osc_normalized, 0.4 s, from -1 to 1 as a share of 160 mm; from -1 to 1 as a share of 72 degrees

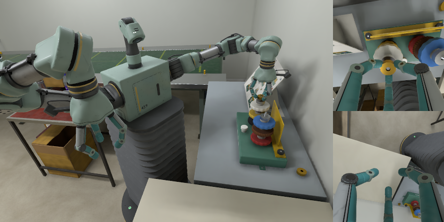R 379 -357 404, 0 0 -100, -34 94 0, 52, tips 0 -34 146, 30 17 146, -29 17 146. L 442 415 220, 0 0 -100, 83 -56 0, 29, tips 0 22 145, 20 -12 145, -20 -11 145. Base. Camera 790 -479 736, -65 53 -54, 68 73 -10

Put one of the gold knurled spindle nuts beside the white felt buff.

[0.000, 0.000, 0.000, 0.000, 0.000, 0.000, 0.28, 0.000, 0.000, 0.000, 0.000, 0.000, 0.000, 0.000, 0.000, 0.000, 0.001, 0.000, -0.001, 0.001, 0.002, -0.313, 0.80, 0.000, 0.000, 0.000, 0.000, 0.000, 0.000, 0.000, 0.000, 0.000, 0.000, 0.000, 0.000]
